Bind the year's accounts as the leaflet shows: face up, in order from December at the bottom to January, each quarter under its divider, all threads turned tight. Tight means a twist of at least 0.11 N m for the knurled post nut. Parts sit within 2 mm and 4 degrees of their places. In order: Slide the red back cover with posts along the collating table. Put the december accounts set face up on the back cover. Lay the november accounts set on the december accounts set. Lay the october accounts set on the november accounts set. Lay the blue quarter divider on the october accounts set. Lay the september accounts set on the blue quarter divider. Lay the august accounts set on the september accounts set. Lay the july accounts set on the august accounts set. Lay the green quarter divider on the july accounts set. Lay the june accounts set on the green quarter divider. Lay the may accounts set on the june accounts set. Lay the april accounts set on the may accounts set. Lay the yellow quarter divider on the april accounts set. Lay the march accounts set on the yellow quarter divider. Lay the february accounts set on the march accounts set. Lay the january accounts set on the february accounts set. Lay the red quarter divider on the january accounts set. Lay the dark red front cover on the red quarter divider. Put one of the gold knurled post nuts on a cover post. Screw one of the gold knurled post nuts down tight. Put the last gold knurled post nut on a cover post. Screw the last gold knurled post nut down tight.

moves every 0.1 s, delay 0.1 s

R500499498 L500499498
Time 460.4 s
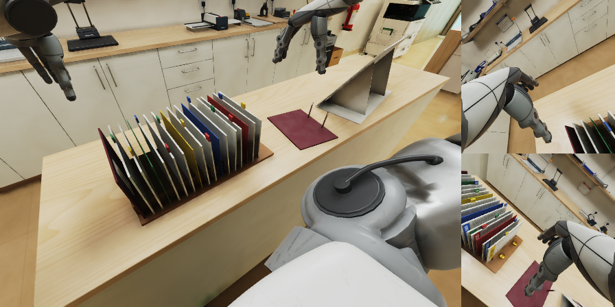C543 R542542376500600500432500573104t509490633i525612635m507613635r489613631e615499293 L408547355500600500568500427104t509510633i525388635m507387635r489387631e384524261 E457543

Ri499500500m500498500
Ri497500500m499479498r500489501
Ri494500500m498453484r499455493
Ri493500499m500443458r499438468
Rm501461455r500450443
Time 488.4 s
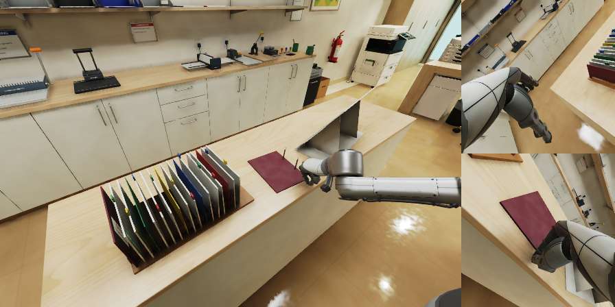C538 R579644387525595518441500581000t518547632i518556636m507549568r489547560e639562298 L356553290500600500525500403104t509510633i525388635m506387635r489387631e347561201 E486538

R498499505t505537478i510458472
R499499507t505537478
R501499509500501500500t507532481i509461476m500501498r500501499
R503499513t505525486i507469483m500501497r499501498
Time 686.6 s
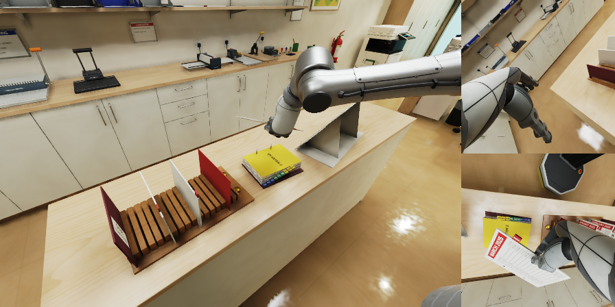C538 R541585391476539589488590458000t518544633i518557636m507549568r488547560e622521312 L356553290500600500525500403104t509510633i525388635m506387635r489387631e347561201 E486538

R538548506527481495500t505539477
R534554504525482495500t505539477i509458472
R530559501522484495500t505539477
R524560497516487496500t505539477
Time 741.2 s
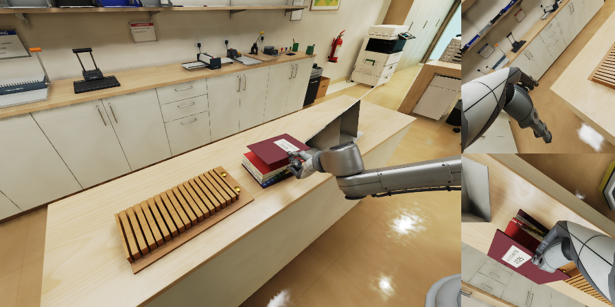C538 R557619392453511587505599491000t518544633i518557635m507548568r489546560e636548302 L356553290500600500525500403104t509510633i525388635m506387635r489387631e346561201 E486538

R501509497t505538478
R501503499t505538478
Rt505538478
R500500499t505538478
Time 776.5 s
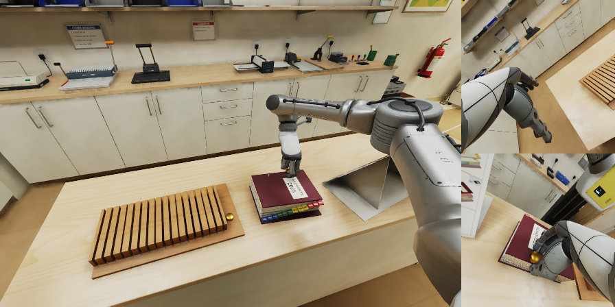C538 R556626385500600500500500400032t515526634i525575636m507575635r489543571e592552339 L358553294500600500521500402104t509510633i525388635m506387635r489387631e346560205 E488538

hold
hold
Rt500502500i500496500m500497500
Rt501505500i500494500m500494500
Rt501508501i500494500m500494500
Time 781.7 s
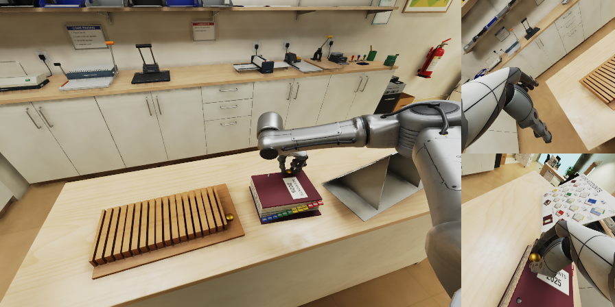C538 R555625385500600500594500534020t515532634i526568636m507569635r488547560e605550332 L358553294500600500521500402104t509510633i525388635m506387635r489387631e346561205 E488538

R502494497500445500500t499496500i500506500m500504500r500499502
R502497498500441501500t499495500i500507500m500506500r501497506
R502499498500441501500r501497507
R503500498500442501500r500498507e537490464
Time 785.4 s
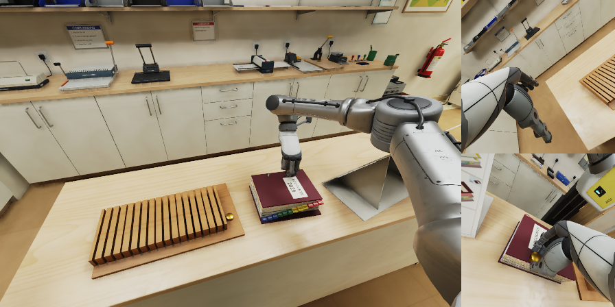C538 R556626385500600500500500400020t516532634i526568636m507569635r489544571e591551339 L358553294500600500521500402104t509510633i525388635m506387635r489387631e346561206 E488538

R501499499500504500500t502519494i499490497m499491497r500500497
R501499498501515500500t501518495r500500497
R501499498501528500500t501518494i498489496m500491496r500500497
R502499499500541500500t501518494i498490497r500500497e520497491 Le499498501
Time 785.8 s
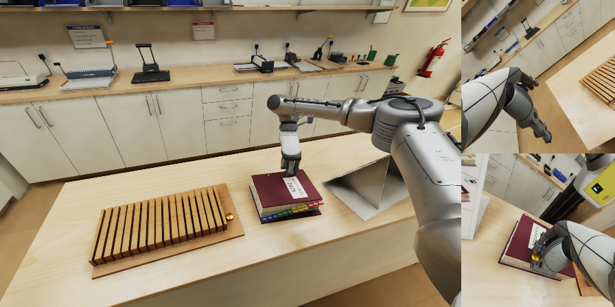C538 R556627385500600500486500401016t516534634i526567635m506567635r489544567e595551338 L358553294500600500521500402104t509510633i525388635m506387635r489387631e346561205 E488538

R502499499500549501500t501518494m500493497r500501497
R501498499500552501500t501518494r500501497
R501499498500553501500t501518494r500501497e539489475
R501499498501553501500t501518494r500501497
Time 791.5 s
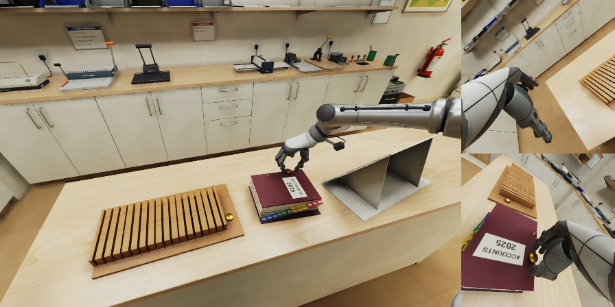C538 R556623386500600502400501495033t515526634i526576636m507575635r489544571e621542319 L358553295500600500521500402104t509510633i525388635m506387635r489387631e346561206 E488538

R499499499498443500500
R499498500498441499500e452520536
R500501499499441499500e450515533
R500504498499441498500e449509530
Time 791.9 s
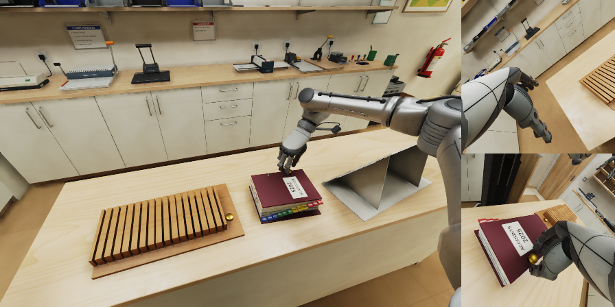C538 R556624386498600502445500417033t515526634i526576636m507575635r489544571e605549332 L358553294500600500521500402104t509510633i525388635m506387635r489387631e346561205 E488538

R500507498499445498500e454507524
R500507499499455498500
R501507498499469498500
R502504499500484498500
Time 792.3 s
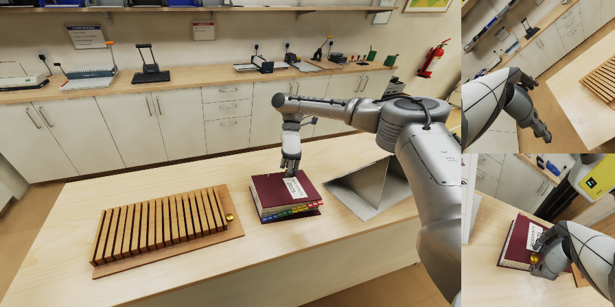C538 R556627386498600500495500400033t515526634i526576636m507575635r489544571e593552339 L358554294500600500521500402104t509510633i525388635m506387635r489387631e346561205 E488538

hold
hold
hold
Rt500502500i500495499m500497500
Rt501505500i500493499m500494500
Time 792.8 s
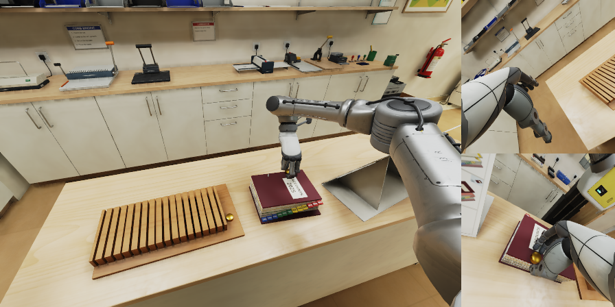C538 R556627386500600500500500400032t515526634i526574636m507575635r489544571e592552339 L358554294500600500521500402104t509510633i525388635m506387635r489387631e346561205 E488538

Rt501508500m500491500
Rt501508500i500496500m500495500
Rt500503501i500496501m500500499
Rt500497500m500501499
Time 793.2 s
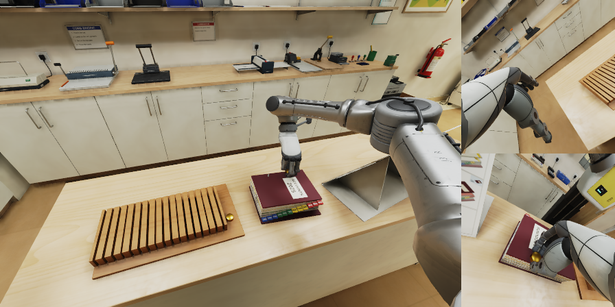C538 R556627386500600500500500400020t516532634i526568635m507569636r489544571e592552339 L358554294500600500521500402104t509510633i525388635m506387635r489387631e346561205 E488538

Rt500505498i499499499m500495499
Rt501512496i498496497m500492498r500500497
R501499499500504500500t501512497
R501499499500515500500t501513496i499495498m499493497r500500497
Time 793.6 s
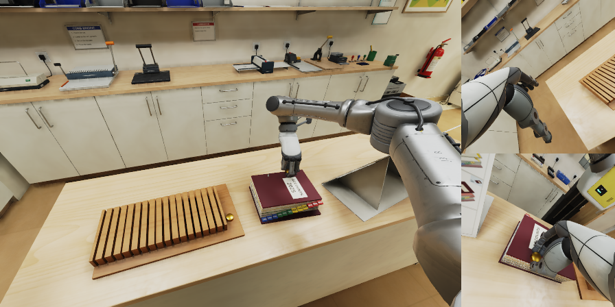C538 R556627386500600500498500400018t516533634i525567635m507568635r489544569e592552339 L358554294500600500521500402104t509510633i525388635m506387635r489387631e346561205 E488538

R501499499500528500500t501512497r500500497
R501499498500540500500t500512497r500500497e519498492
R501499498500548501500t500513497i499494499m500492498r500500497
R501498499501552501500t501515495i499493498m500492497r500501497e536492481
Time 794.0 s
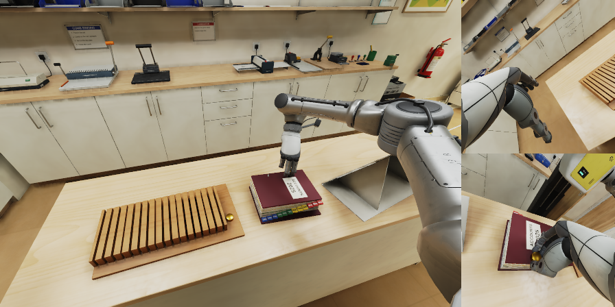C538 R556627386501600500457500410017t516534634i526567634m506567635r489544565e600551335 L358553294500600500521500402104t509510633i525388635m506387635r489387631e346561205 E488538

R501499499501553501500t501517495m500491497r500501497
R501499499500552501500t501518494i499492497m500491496r500501497e537486474
R501499499500551501500t500517494r500501498
R500499499501549501500t500517494i498493498
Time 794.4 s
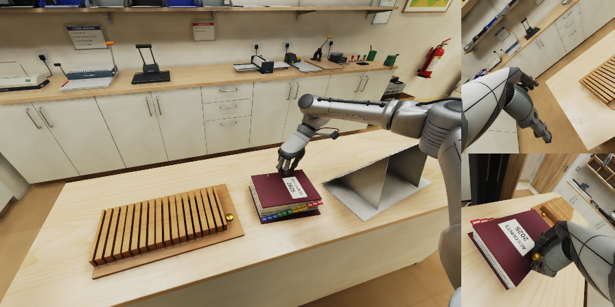C538 R556627386501600499404501473016t516534634i526567634m506567635r489545561e615545325 L358553294500600500521500402104t509510633i525388635m506387635r489387631e346561206 E488538

R501498499502547501500t500517494r500502499e525478475
R501499499502543501500t500518494
R501499499501539501500t500517495
R501499500501533501500t500517495
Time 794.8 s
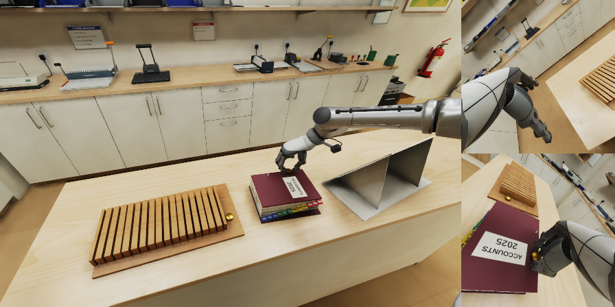C538 R556627386501600499406501534017t516535634i526567635m506567635r489547560e623536316 L358553295500600500521500402104t509510633i525388635m506387635r489387631e346561206 E488538

R501499500501527500500t500517494e497475496
R501499500501524500500t500517494e500486496
R500499499501523500500t500517494
R500499498501523501500t500517494
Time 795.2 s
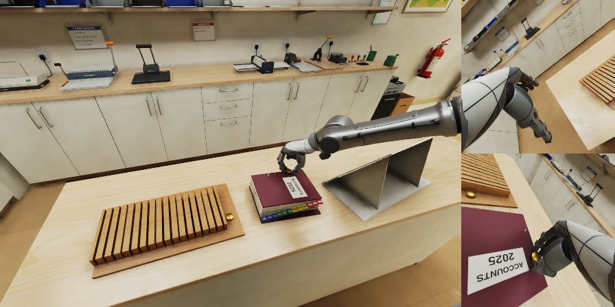C538 R556627386501600499422501563017t516534634i526567635m506567635r489547560e625531314 L358553295500600500521500402104t509510633i525388635m506387635r489387631e346561206 E488538

R501499498501526501500t499517494
R501499499501531500500t499517494m500490496
R501499499501535500500t499517495
R501499499501537500500t499517495
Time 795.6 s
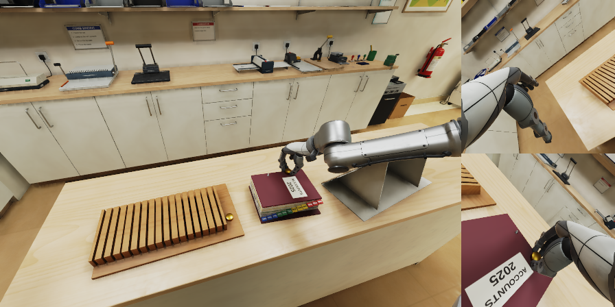C538 R556627386501600499459501591017t516535634i526568635m506567635r489547560e629540311 L358553294500600500521500402104t509510633i525388635m506387635r489387631e346561206 E488538

R501499500501540500500t499517495
R501499500500543500500t499517495
R501499499500546500500t499517494e479509524
R501499499500548500500t499517494
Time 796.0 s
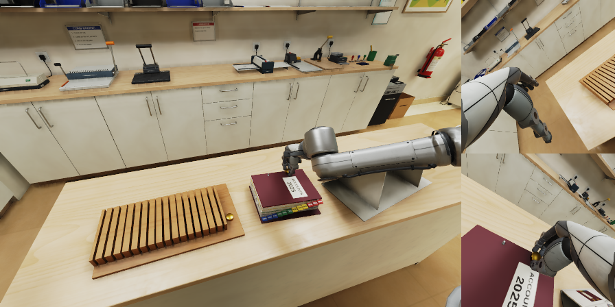C538 R556627386499600500519500598017t516534634i526567635m506567635r489547560e624546317 L358553295500600500521500402104t509510633i525388635m506387635r489387631e346561206 E488538

R501499499500550499500t499517494e465508532
R501499499499552499500t498517494
R501499499499552499500t498518494e459503531
R502498499499552499500t498518494i499493498
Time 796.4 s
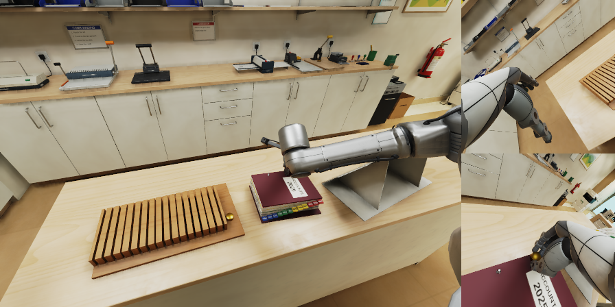C538 R556627386498600500573501568017t516534634i526567635m506567635r489547560e611548329 L358553294500600500522500402104t509510633i525388635m506387635r489387631e346560206 E488538

R502498499499546498500t498518494e463504523
R501498498499537499500t498518494
R501498498499522499500t498518494
R501499498499509499500t498518494
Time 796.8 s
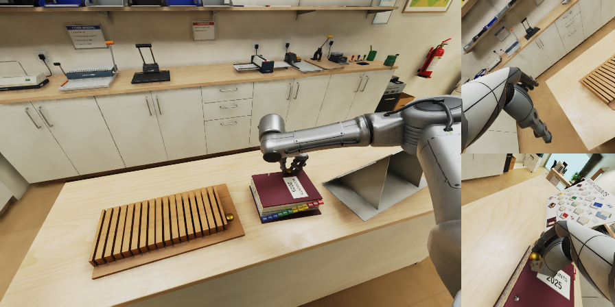C538 R556627386499600501599501514017t516534634i526567635m506567635r489547560e601550335 L358553294500600500521500402104t509510633i525388635m506387635r489387631e346561205 E488538

Rt498518494
Rt498518494
Rt498516495i499494498m500492496
R501498499t499507498i499497499m500496498
Rt500499500i500501500m499500500
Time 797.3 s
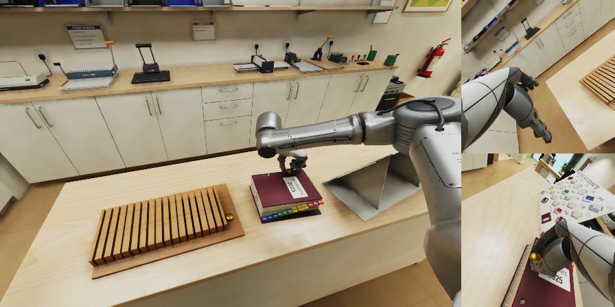C538 R556627386501600500599500510017t516534634i526567635m507567635r489547560e600550335 L358553294500600500521500402104t509510633i525388635m506387635r489387631e346561205 E488538

R501495499500491501500m500501500
R501491498500479501500i500501500
R501489498500463500500t500499500i500501500
R501492498500450500500t500498500i500502500m500502500e530487480
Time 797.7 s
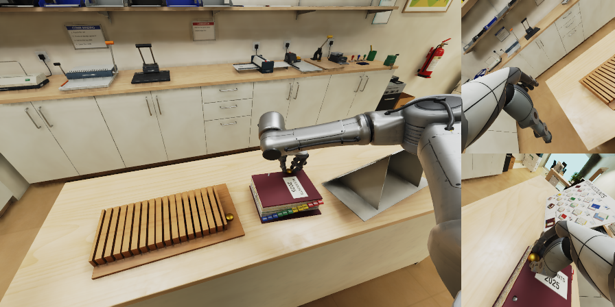C538 R556624386501600500589500547020t516532634i526569635m507568635r489547560e605548332 L358553294500600500521500402104t509510633i525388635m506387635r489387631e346561205 E488538

R502496499500443501500t499494500i500506500m500506500r500498505e539487472
R502498499500441501500i499505500m500506500e542490467
R502499498500442501500r500499506
R502500498500443501500m500502500r500499506
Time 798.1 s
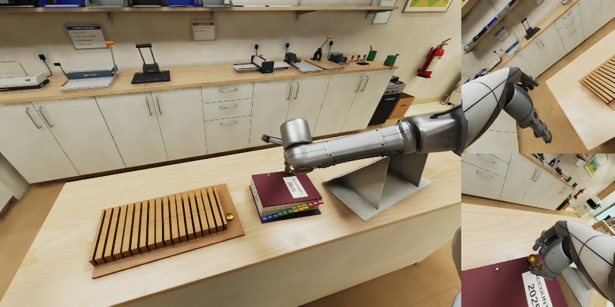C538 R556623386502600499526501597031t515527634i526574635m507575635r489545567e620543320 L358553294500600500521500402104t509510633i525388635m506387635r489387631e346561206 E488538

R502500498500445502500i500501500e528490469
R502500499500448502500r500499503
R502499499500451502500
R502499499500455502500r500499501
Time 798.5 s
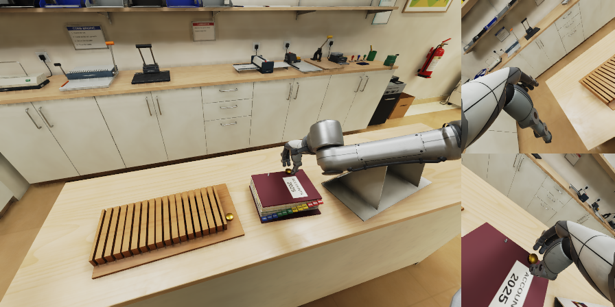C538 R556624385502600499454502589033t515527634i526575635m507575635r489544571e629539310 L358553295500600500521500402104t509510633i525388635m506387635r489387631e346561206 E488538

R501498500500461502500e494476501
R501498500500468502500e485471509
R502498501500474501500
R502498501501475500500e489494510
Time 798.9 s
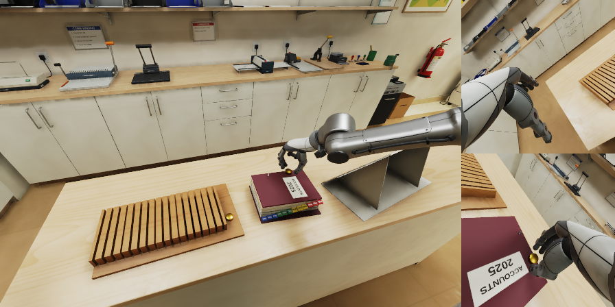C538 R557624386501600500420501560033t515526634i526575635m507575635r489543571e625529312 L358553295500600500521500402104t509510633i525388635m506387635r489387631e346561206 E488538

R500499500500473500500e498517508
R500499499499470500500e501529508
R500499499499465500500
R500499499499458501500
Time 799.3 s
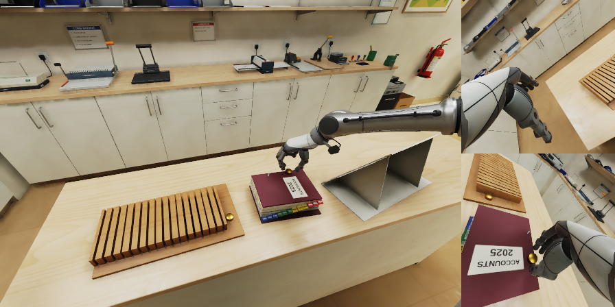C538 R557623386501600501403501526033t515526634i526575635m507575635r489543571e624537315 L358553295500600500521500402104t509510633i525388635m506387635r489387631e346561206 E488538

R499499499498450501500
R499499500498445500500e465526534
R499500500499443499500
R499499500499441499500e450516537
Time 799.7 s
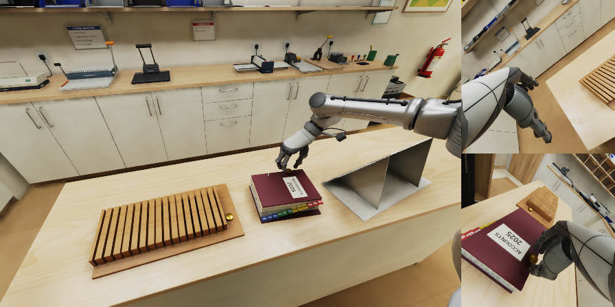C538 R556623386499600502412500452033t515526634i526575635m507575635r489543571e613547327 L358553295500600500521500402104t509510633i525388635m506387635r489387631e346561205 E488538

R500502499499441499500
R500504499499441498500e448508530
R500508498499447498500e456507523
R500507499499458498500
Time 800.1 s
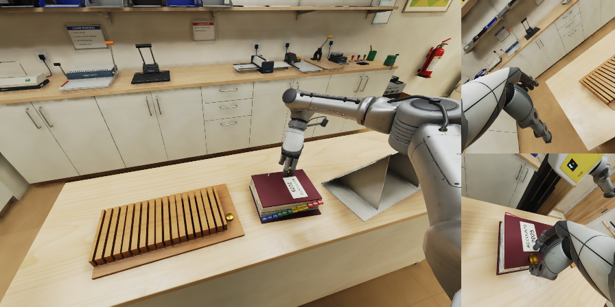C538 R556626386498600500483500402033t515526634i526575635m507575635r489543571e596551337 L358554294500600500522500402104t509510633i525388635m506387635r489387631e346561205 E488538

R501507499499472498500
R502504499500487498500
hold
hold
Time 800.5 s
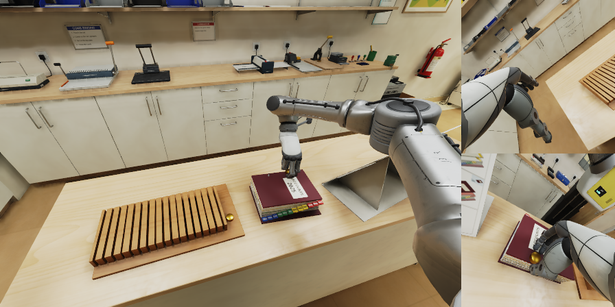C538 R556627386499600500500500400033t515526634i526575635m507575635r489543571e591553339 L358554294500600500521500402104t509510633i525388635m506387635r489387631e346561205 E488538

hold
Rt500502500i500498500m500497500
Rt501506500i500494500m500494500
Rt501509500i500491500m500491500
Rt500503500i500496500m500495500
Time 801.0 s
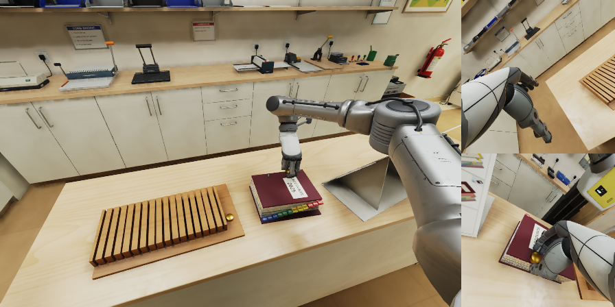C538 R556627386500600500500500400024t515530634i526571635m507571635r489543571e591553339 L358554294500600500521500402104t509510633i525388635m506387635r489387631e346561205 E488538

Rt500498500i500496500m500495500
Rt500505498i499497499m500498498r500500499
Rt501513496i499494498m500495497r500500497
Rt502518495i499492497m500492496r500500497
R501499499500506500500t501517495r500500497
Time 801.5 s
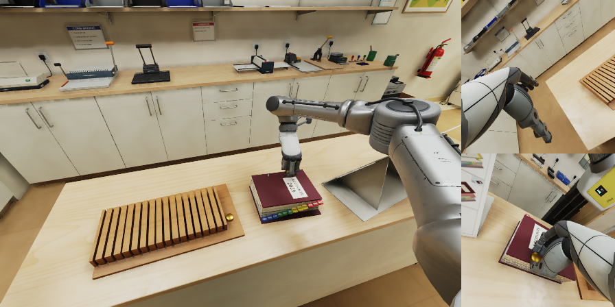C538 R556628386500600500500500400018t516534633i526568635m507567635r489543569e591553339 L358554294500600500521500402104t509510633i525388635m506387635r489387631e346561205 E488538

R501499499500517500500t501516495i498491497m500491497r500500497
R501499499500531500500t501517495r500500497e512499495 Le499498501
R501499499500543500500t501517495r500500497
R501499499501550501500t501517495m499492497r500501497e532494484
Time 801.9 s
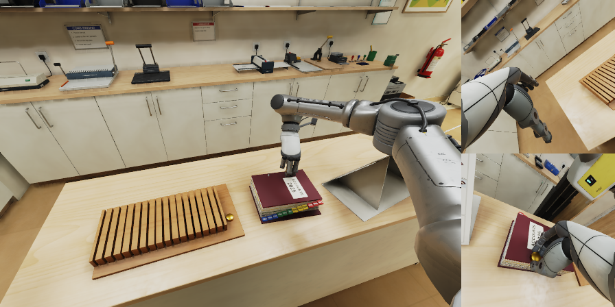C538 R556626386501600500461500408017t516534633i525567635m507567635r489543565e597551337 L358552294500600500522500402104t509510633i525388635m506387635r489387631e346560205 E488538

R501499499501552501500t501517495r500501497
R501499499501552501500t501517495
R501499499500552501500t501517495r500501498e538488473
R501499499501550501500t501517495
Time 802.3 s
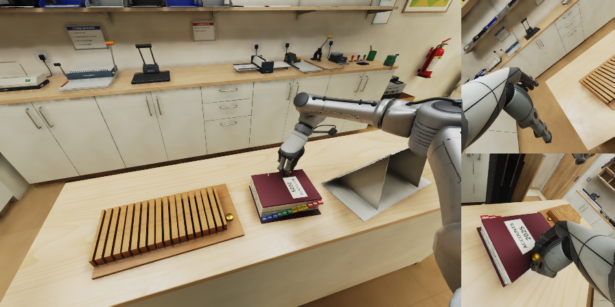C538 R556627386502600500409501459017t516534634i525567635m506566635r489545562e612547327 L358553294500600500521500402104t509510633i525388635m506387635r489387631e346561205 E488538

R501499499501549501500t501517495r500501499e530480473
R501499499501546502500t501517495r500502499
R501499500501543501500t500517495
R501499500502538500500t500517494e508473486
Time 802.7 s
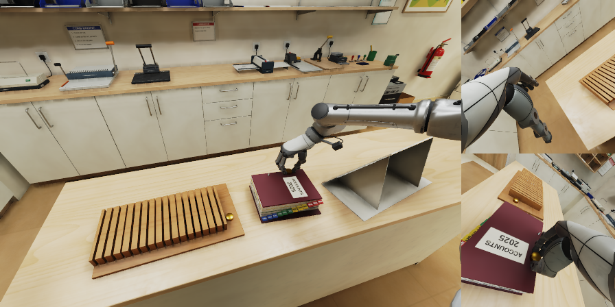C538 R556627386501600499401501517017t516534634i525568635m506566635r489546560e623539317 L358553295500600500521500402104t509510633i525388635m506387635r489387631e346561206 E488538

R501499500502532500500t500517494
R501499500502527501500t500517494m500493497
R501499500501525501500t500517495e504494494
R500499499501524501500t500517495
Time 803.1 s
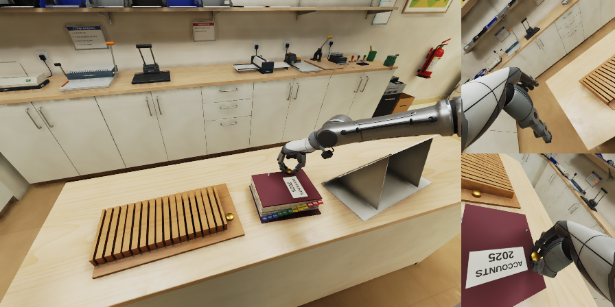C538 R556627386501600499421501561017t516534634i525568635m507566635r489547560e624531314 L358553295500600500521500402104t509510633i525388635m506387635r489387631e346561206 E488538

R500499499501525501500t500517494
R500499499501528501500t500517494
R501499499501532500500t500517494
R501499500501536500500t500517494
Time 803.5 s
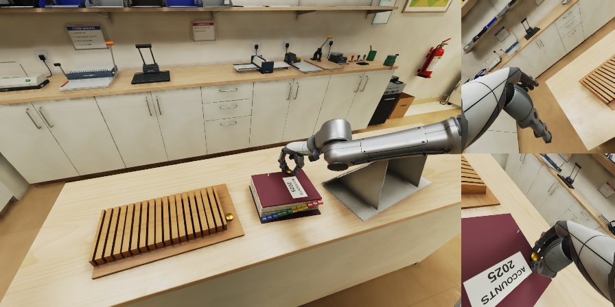C538 R556627386501600499446501584017t516534633i525568635m507566635r489547560e629539311 L358553295500600500521500402104t509510633i525388635m506387635r489387631e346561205 E488538

R500499500501539501500t500517495
R500499500501541501500t500517494
R500499500500544500500t500517494e481510522
R500499500500547499500t500518494
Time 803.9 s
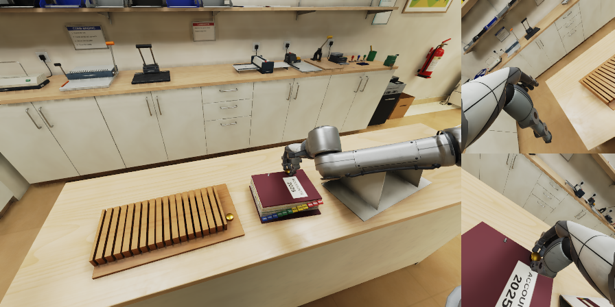C538 R556627386499600500500500600017t516533633i525567635m507566635r489547560e626545315 L358553295500600500521500402104t509510633i525388635m506387635r489387631e346561206 E488538

R500499500500550499500t500518495
R500499500500551499500t500518495i499492498e465509532
R501499500499552499500t500518495m500494498e461503532
R501499500499552499500t500519494e457500531
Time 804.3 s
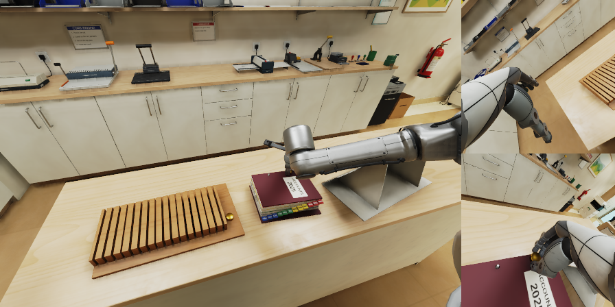C538 R556627386498600501565501576017t516533634i525567635m507566634r489547560e613548327 L358553295500600500521500402104t509510633i525388635m506387635r489387631e346560206 E488538

R500498500499551498500t500519494
R500499499499542498500t500519494
R501499499499531499500t500519494
R501499500499517499500t499518494
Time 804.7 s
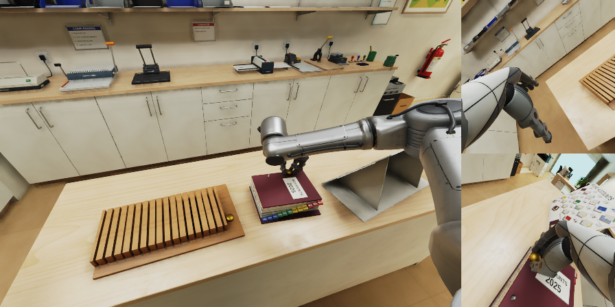C538 R556628386500600501598500520017t516533634i526567635m507566635r489547560e602552334 L358554294500600500521500402104t509510633i525388635m506387635r489387631e346561205 E488538

Rt499519494
Rt499519494
Rt499519494
Rt499513496i499495498m500496498
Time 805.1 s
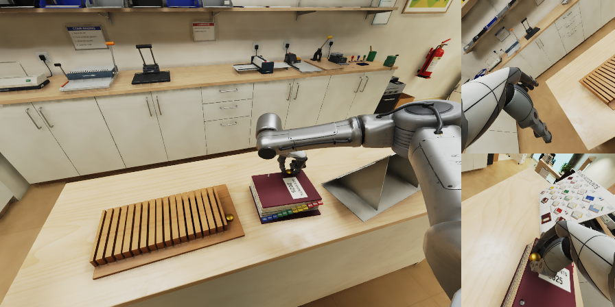C538 R556628386501600500599499510018t516533634i526567635m507566635r489547560e600552335 L358554294500600500521500402104t509510633i525388635m506387635r489387631e346561205 E488538

R501498500t500504499i500498499m500499499
R501497499499497501500t500499500i500501500m500501500
R500493499500486501500
R500490499500473500500i500501500
R500490498500458500500t500499500i500501500m500500499e526486484
